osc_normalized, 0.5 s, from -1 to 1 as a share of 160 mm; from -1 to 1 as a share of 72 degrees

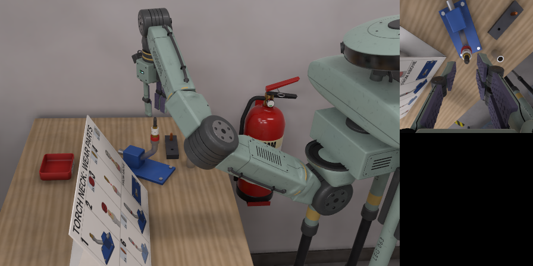R 570 -358 234, -1 0 -100, -93 -37 1, 32. Base. Camera 904 709 863, -35 -77 -54, -93 38 6

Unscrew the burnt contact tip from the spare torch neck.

[-0.004, 0.000, -0.123, 0.001, 0.002, -0.001, 0.64, 0.000, 0.000, 0.000]
